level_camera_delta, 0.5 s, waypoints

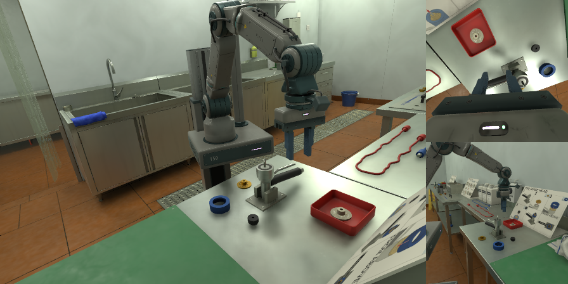R 190 273 564, 0 100 -1, -97 -1 -26, 40. Base. Camera 1205, -4 36 93, 99 11 0

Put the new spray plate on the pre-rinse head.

R401503583501500500500 B500500500
